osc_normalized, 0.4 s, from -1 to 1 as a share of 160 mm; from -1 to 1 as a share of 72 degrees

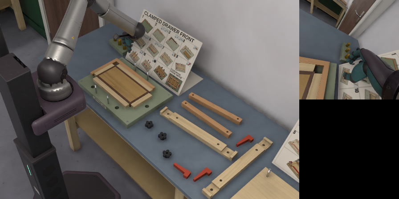R 606 210 115, 3 9 -100, 37 93 10, 37, tips 15 21 124, 23 73 125, 7 73 126, -10 41 66, -21 39 59. Base. Camera -437 -1155 1440, 46 53 -71, 75 -66 0

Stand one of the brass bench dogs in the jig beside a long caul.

[0.226, 0.433, -0.077, -0.056, 0.024, -0.082, 0.23, 0.000, 0.000, 0.000, 0.000, 0.000, 0.000, 0.000, 0.000, 0.000, 0.000, 0.000, 0.000, 0.000, 0.000, 0.000, 0.000, 0.000, 0.000]
